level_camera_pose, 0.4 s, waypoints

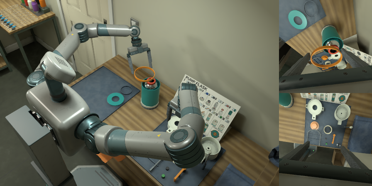R 216 1004 701, 0 100 0, 73 0 -69, 128. L 30 1081 1219, 19 90 -39, 89 0 45, 126. Base. Camera 1393, 1 73 68, 100 -1 0
R554751425500600500573500431128 L507770555519590461589500545126 B500500500

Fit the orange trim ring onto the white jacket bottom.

L517811555528590466578500563120
